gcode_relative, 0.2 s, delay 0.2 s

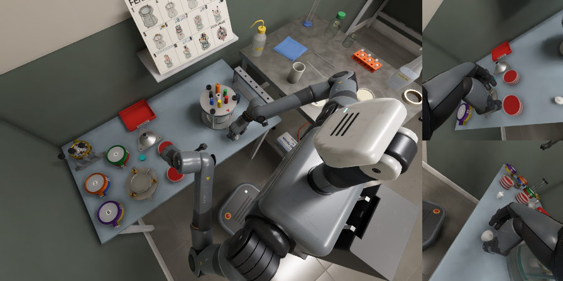R 380 -213 34, 1 0 -100, 34 94 0, 42, tips 17 18 123, 26 76 124, 6 76 124, -13 40 67. L 475 132 244, 1 1 -100, -100 -3 -1, 37, tips 17 -20 124, 26 -73 125, 6 -73 125, -13 -40 66. Base. Camera 180 229 1043, 27 -30 -92, -77 -64 -2

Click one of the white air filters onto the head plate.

T1 G91 G1 X0.0 Y0.2 Z-0.9 A0.0 B0.0 C0.0 S41.2
T1 M100 (thumb) 0.5 2.4 0.1
T1 M100 (index) -0.1 -1.0 0.0
T1 M100 (middle) 0.0 -1.0 0.0
T2 G91 G1 X0.0 Y0.0 Z0.0 A0.0 B0.0 C0.0 S36.9
